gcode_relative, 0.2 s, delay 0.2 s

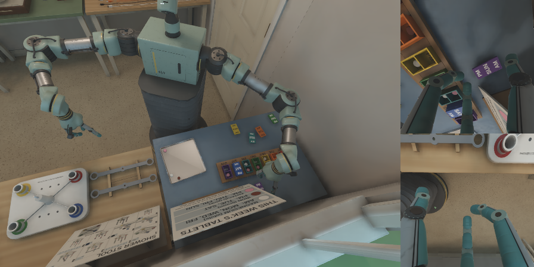R 443 -365 100, 0 0 -100, 1 -100 0, 62, tips 0 -85 146, 13 8 147, -14 8 147. L 440 583 64, 0 0 -100, 84 55 0, 61, tips 0 85 146, 13 -8 147, -13 -8 147. Base. Camera 759 251 959, -47 -4 -88, -22 97 7

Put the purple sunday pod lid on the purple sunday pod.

T1 G91 G1 X0.0 Y0.0 Z0.0 A0.0 B0.0 C0.0 S61.1
T2 G91 G1 X0.3 Y-1.1 Z-2.1 A0.0 B0.0 C0.0 S60.8
